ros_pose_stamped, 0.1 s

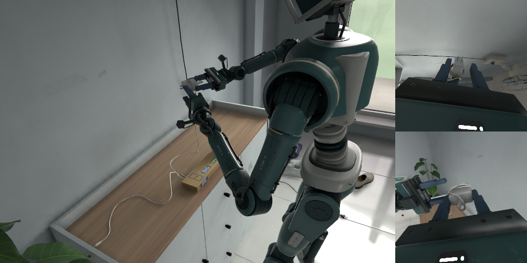R 526 -23 392, 52 86 -1, 82 -49 29, 50. L 518 55 381, 80 -51 31, -26 17 95, 44. Base. Camera -104 895 809, 49 -71 -50, -84 -53 -8
right_pose: {position: {x: 0.5258, y: -0.0225, z: 0.3920}, orientation: {x: -0.560, y: -0.436, z: -0.657, w: 0.253}}
right_gripper: {position: 0.0501}
left_pose: {position: {x: 0.5179, y: 0.0547, z: 0.3811}, orientation: {x: 0.513, y: 0.285, z: 0.389, w: 0.710}}
left_gripper: {position: 0.0445}
base: {forward: 0.0000, left: 0.0000, turn_left: 0.000}

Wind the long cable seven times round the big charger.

right_pose: {position: {x: 0.5254, y: -0.0223, z: 0.3925}, orientation: {x: -0.560, y: -0.436, z: -0.658, w: 0.253}}
right_gripper: {position: 0.0404}
left_pose: {position: {x: 0.5254, y: 0.0491, z: 0.3839}, orientation: {x: 0.512, y: 0.286, z: 0.388, w: 0.711}}
